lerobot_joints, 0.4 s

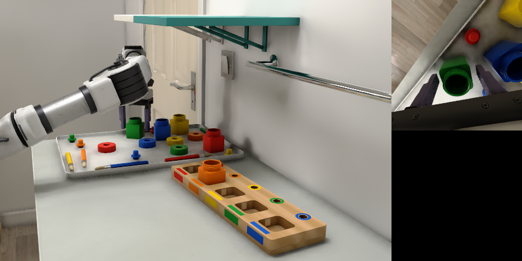R joints 5 110 -90 83 -70 93 25, 683 350 42, 0 0 -100, 80 -59 0, 72. Torso joints 533. Base. Camera 355 -1025 402, 35 90 -26, 93 -36 1
{"j1.pos": 5.3, "j2.pos": 110.1, "j3.pos": -89.7, "j4.pos": 83.4, "j5.pos": -69.9, "j6.pos": 92.6, "j7.pos": 25.1, "grip.pos": 66, "t1.pos": 532.5, "forward.pos": 0.0, "left.pos": 0.0, "turn_left.pos": 0.0}

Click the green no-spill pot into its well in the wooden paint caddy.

{"j1.pos": 5.3, "j2.pos": 110.2, "j3.pos": -89.6, "j4.pos": 83.4, "j5.pos": -69.9, "j6.pos": 92.6, "j7.pos": 25.1, "grip.pos": 38, "t1.pos": 532.5, "forward.pos": -0.1, "left.pos": -0.1, "turn_left.pos": 0.0}
